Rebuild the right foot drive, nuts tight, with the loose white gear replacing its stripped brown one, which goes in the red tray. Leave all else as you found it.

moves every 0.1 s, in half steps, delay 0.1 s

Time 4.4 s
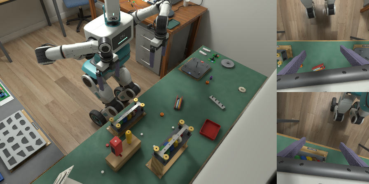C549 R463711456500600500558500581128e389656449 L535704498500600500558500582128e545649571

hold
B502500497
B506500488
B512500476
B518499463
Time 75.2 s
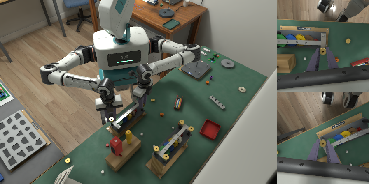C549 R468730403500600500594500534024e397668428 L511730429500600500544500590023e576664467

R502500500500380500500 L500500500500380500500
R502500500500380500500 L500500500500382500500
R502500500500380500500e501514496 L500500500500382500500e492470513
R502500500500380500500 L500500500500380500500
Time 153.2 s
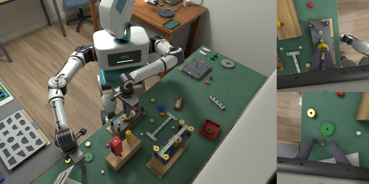C549 R428753352500600500572500431065e402685423 L489734416500600500427500569011e552663457

R500500500 L500510500
hold
hold
hold
R502500500502500500460 L500504500502500500540
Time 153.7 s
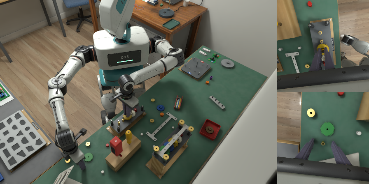C549 R428754352500600500572500431065e402685423 L489736416500600500427500569011e552664457

R502500500502500500460 L500504500502500500540
R502500498500500500460 L500504500500500500540
L500500500500500500540
R500500500500500500460 L500484500500500500519
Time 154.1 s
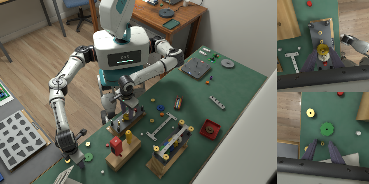C549 R429754352500600500572500431033e403685422 L489736416500600500427500568051e552664457

R500500500500500500476 L500468500
L504450503
R500498500 L515442508
R500486500 L543454520
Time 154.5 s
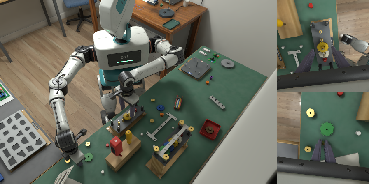C549 R429754352500600500572500431011e403685422 L490728416500600500427500569064e552662458

R500470502500496500500 L570474537e569478535
R505450505500478500500 L587488545
R510438511500456500500 L591496546
R528436529500440500500e487460510 L591504548
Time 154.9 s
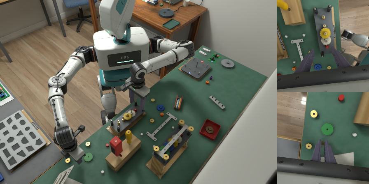C549 R429746353500600500580500440011e403683423 L505723424500600500427500568064e565657465

R547444550500432500500e474460514 L591510548
R559452563500430500500e474468514 L591518546
R566462568502430500500e482478513 L586528543
R568466570502430500500e491482507 L574542538
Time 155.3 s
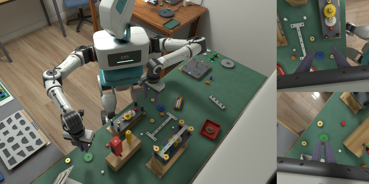C549 R440734364500600499599500486011e398675426 L525726434499600500427500568064e584659476

R568466570502430500500e499482506 L563550532
R568468572502430500500e504486503 L550554526
R568472574502430500500e510488501 L539552521
R568478572502430500500e516486500 L528548514
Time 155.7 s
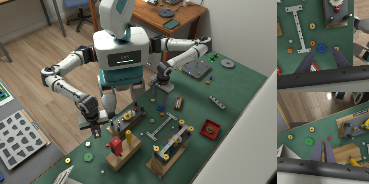C549 R455727379500600499592501539011e397671427 L537737441500600500427499569064e596666486

R570482571502430500500e522486499 L517542510
R572484573502430500500e526486499 L509536505
R570488573502432500500 L504526501
R570494573502432500500 L502516500
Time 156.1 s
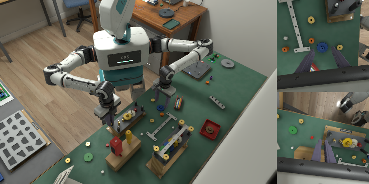C549 R470723395499600500559501580011e402668427 L541745443500600500427500569064e600670489

R568498574502430498500 L500506500500502500500
R566498568502430498500
R561498560500430500500
R552500554500430500500e540498497
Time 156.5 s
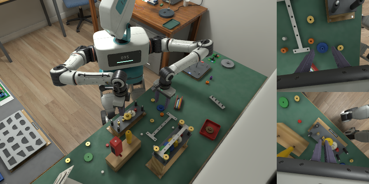C549 R484722411500600500511500599011e410668425 L541747443500600501428500569064e600671488

R545502546500430498500e534500497
R537508537502430498500e530508496
R528516529502430500500e524514495
R516520516500430500500e513518494
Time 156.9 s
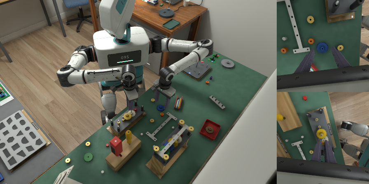C549 R493724420500600500458500591011e419669424 L541747443500600500428500569064e600671488

R507520507500436498500e505522493
R500514502500460500500e499514496
R500506500500486500500e500502500
R500500500
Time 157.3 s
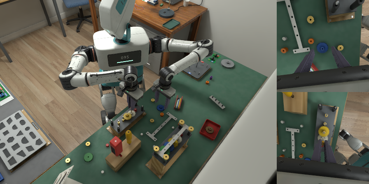C549 R495727422500600500428500569011e421672423 L541747443500600501428500569064e600671488

R500500500500500500500
hold
R500506500 L500512498
R500514500 L501524496
R500516500 L502532498
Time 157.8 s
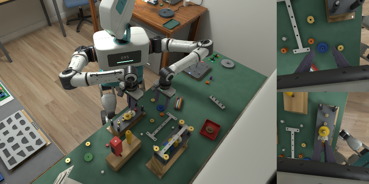C549 R495727422500600500427500569011e421672423 L541747443500600500428500569064e600672488

R500516500 L500532500
R500516500 L500526500
R500520500 L500520500
R500524500 L500510500
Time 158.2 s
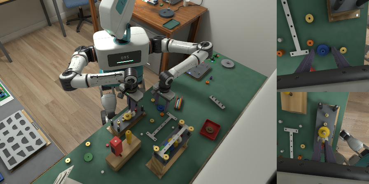C549 R495731422500600500428500569011e420674423 L541754442500600501428500569064e600675487

R500524500
R500520500 L500500500
R500514500
R500508500
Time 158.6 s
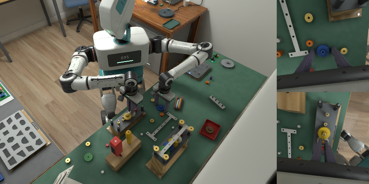C549 R495736422500600500428500569011e420677422 L541755442500600500428500569064e600675487

hold
hold
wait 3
L498500502
hold
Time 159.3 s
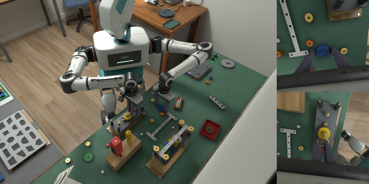C549 R495737422500600500428500569011e420677422 L541755442500600500428500569064e600675487

L500500500
hold
R500502500500500500540 L500500498500498500460
R500502500500500500540 L500500498500500500460
R500502500500500500540 L500500498500500500460
R500500500500500500540 L502500498500500500460
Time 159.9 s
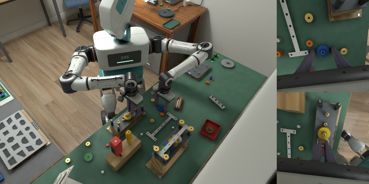C549 R495737422500600500428500569019e420677422 L541755442500600500428500569051e600675487

R500496500500500500523 L500500500500500500490
R500484500 L500500500500500500490
R500470500500502500500 L500498500500500500490
R500452498500512500500 L500486500
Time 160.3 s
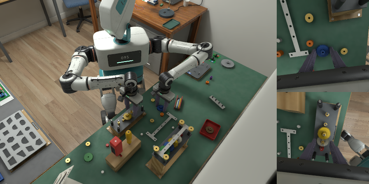C549 R495736422500600500428500569052e420677422 L541755442500600500427500569049e600675487

R493440491500526500500 L500470500e499480506
R472448470500544500500 L498450498
R448466446500558500500e459478508 L494436497
R436484430500564500500e448490507 L480426489
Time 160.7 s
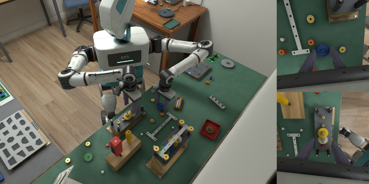C549 R492724419500600500442500582064e418671424 L541749442500600500427500569049e600672488

R431494424500566500500e450496507 L465418480
R429502425500566502500 L448424473
R429504425500566502500 L435434464
R431508424500566500500 L426450458
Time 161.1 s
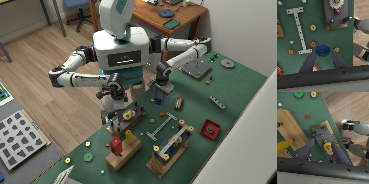C549 R478723403500600501488500599064e407670425 L534732438500600500427500569049e593664483

R431514424498566500500 L417466455
R432520426498566502500 L413478453
R434524426500566500500e480508503 L413488451e417484451
R436530428500566500500 L413494451
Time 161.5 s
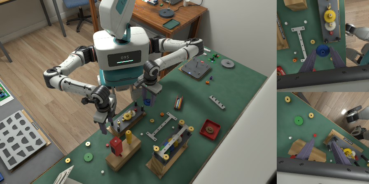C549 R463725387500600500538500593064e400673426 L516724428501600501427500569049e577659471

R436536430498566500500 L413498451
R441540435498564502500 L419500454
R446538443498564502500 L428500457498498500500
R455536450498566500500 L437500464
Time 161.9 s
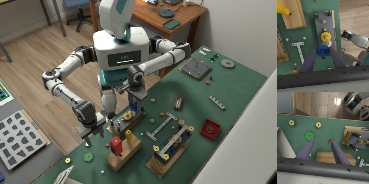C549 R449733371500600501578499563064e398676425 L498723418500600501427499569049e558658461

R462534457498566500500e505510495 L443504469
R471534468500566500500 L456514476
R481534478498564500500 L471522482
R490534489498564502500 L485526490
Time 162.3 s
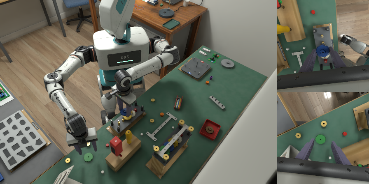C549 R440740362501600501598499518064e399679424 L485724411501600501427500568049e544661457

R495526495500562500500 L494524497
R500514498500538500500
R500504500500514500500
L500500500
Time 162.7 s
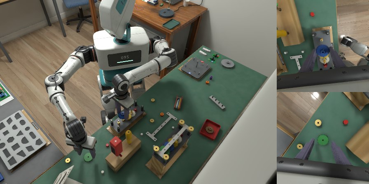C549 R439746360500600500597500477064e399682424 L483729410500600500427500568049e542663456

hold
R500502500 L500502500
R500512500 L502506500
R500524500 L502510500
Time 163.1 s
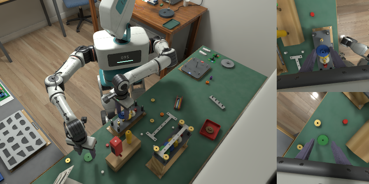C549 R439747360500600500597500476064e399682424 L483729410500600500427500568049e542663456

R500530500 L500514500
R500532500e498508500 L500514500
R500528500 L500516500
R502518500 L500520500
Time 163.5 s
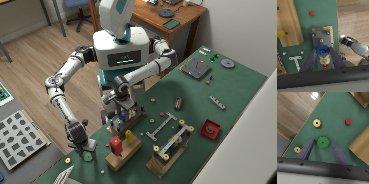C549 R439753360500600500597500476064e399685424 L483732410500600500427500568049e543664455

R500510500 L500524500
L500524500
L500520500
L500514500
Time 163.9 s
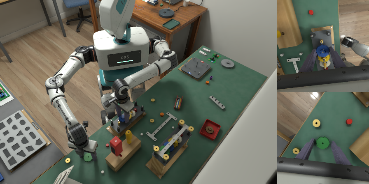C549 R439755360500600500597500476064e399686424 L483737410500600500427500568049e543666455

L500508500
L500502500
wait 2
R500500500500500500460 L500500500500500500515
R500500500500500500460
R500500500500498500460
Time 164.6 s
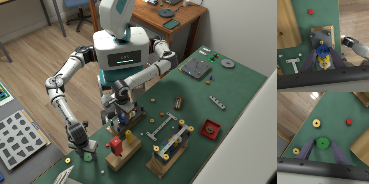C549 R439755360500600500597500476064e399686424 L483738410500600500427500568049e543667454

L500498500
R500500500500500500460 L500486500
R500498500500500500490 L500470500
R500486500500500500490 L502452500
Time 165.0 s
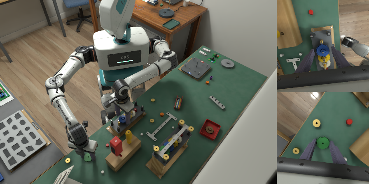C549 R439755360500600500597500477050e399686424 L483736410500600500427500568064e543667454

R500470500500498500490 L508440499
R502450502500480500500 L534442499
R507436507500460500500 L566458499
R524432525500440500500 L589478498
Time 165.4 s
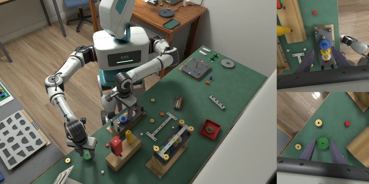C549 R439747361500600500599500487050e399683424 L489724409500600500427500568064e545662457

R538432543500426500500e493464509 L599494499e578492522
R550440556500422500500e495466509 L601508499e576498524
R557450565500420500500e499474506 L601518499
R562456568502420500500e503480506 L596530497
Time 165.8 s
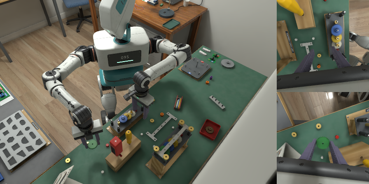C549 R448733371500600499591500541050e398676425 L510724409500600500427500568064e561660461

R562458568502420500500e510480503 L593538498
R562464570502420500500e514482500 L583544499500502500500
R562472570500420500500 L572546498
R561480566500420500500 L562544498
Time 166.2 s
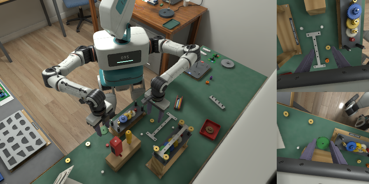C549 R461725386500600500551500586050e399672426 L529732409500600500427500569064e576665466

R557488561502420500500 L552542499
R550496554502420500500e524500495 L540540499
R543504547502420500500e520498497 L524540499
R533514536500420500500 L512534498
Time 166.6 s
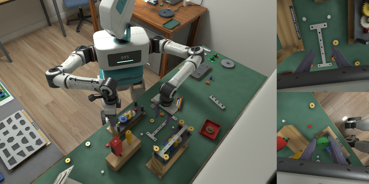C549 R473723399500600500493500600050e404671425 L539741409500600500428500569064e583670469

R522522525500422500500 L506526499
R512526515502420500500 L502514500
R505522505502426498500
R502514502500454498500
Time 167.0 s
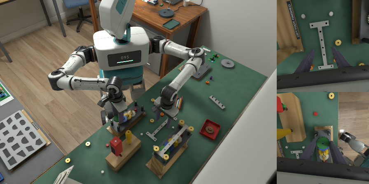C549 R477727404500600501438499578050e407674424 L540746409500600500428500569064e584672469

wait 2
R500500500500500500500
hold
L500502500
R498506500 L500512500
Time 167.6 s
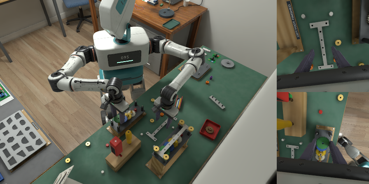C549 R478728404501600500428500569050e406676423 L540746409500600500427500569064e584672469

R498512498 L500524500
R500516498 L500532500
R500514500 L500532500
R500518500e498500500 L500526500
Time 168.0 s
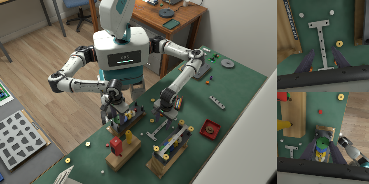C549 R477731403500600500428500569050e406677423 L540751409500600500428500569064e584675469

R500522500 L500520500
R500520500
R500516500
hold
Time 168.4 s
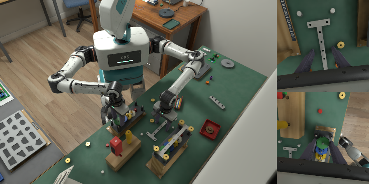C549 R477735403500600500428500569050e405678423 L540755409500600500427500569064e585677468

L500500500
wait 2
R500500500500500502515 L500500500500500500460
L500500500500500500460
R500500500500500500500 L500500500500500500460
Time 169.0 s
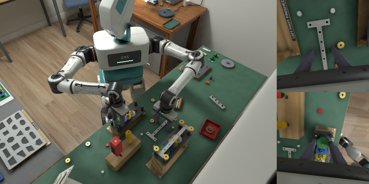C549 R477736403500600500428500569050e406679423 L540755409500600500428500569064e585676468

hold
L500500500500500500460
L500500500500500500468
hold
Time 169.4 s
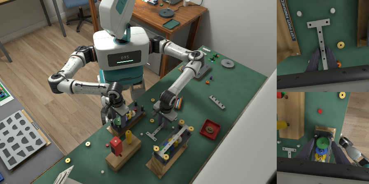C549 R477736404500600500428500569065e406679423 L540755409500600500427500569024e585676468

hold
hold
hold
hold
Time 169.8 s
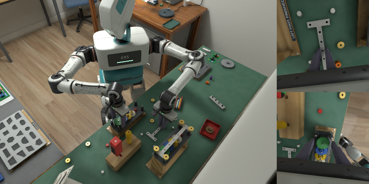C549 R477736404500600500428500569065e406679423 L540755409500600500427500569015e585676468

hold
R500492500
R500478500
R497458496500498500500
R491442493500496500500
R471444480500492500500 L500492500
